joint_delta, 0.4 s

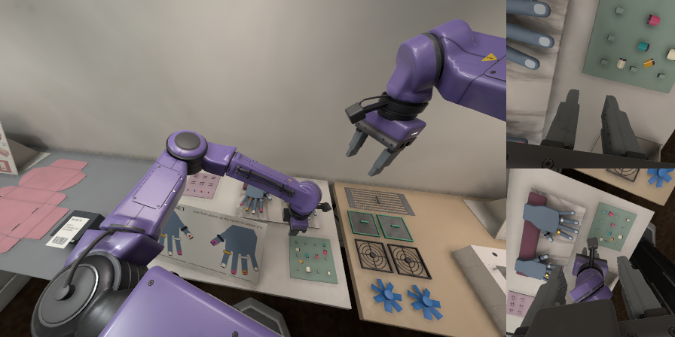R joints 138 23 62 83 97 112 -123, 498 -97 423, 0 0 -100, -71 -71 1, 60. L joints 96 18 69 102 -64 -84 -144, 427 5 100, 0 1 -100, -94 -34 0, 28. Torso joints 808. Base. Camera 124 31 704, 63 27 -73, 40 -92 0

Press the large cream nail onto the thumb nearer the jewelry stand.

R498502501504500495505500 L471351498488467519614500 T502
